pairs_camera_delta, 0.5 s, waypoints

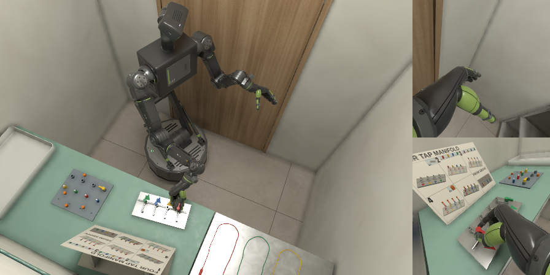R -139 346 1495, 5 98 21, -99 7 -10, 3, tips 16 34 124, 16 59 125, 7 45 63, -10 43 56, -22 42 51. L 338 -181 1692, 32 95 3, -89 31 -32, 96, tips 15 12 123, 21 -106 124, 4 -106 125, -13 -107 122, -28 -104 102. Base. Camera 1542, 3 -50 -86

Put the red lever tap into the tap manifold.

R: position x=+0 y=+3 z=+6 grip=-3 thumb thumb_x=+2 thumb_y=+16 thumb_z=-5 index index_x=+2 index_y=-15 index_z=-6 middle middle_x=+0 middle_y=+0 middle_z=+0 ring ring_x=+0 ring_y=+0 ring_z=+0 little little_x=+1 little_y=+0 little_z=+0 | L: position x=+0 y=+0 z=+0 | base forward=+0 left=+0 turn_left=+0.0
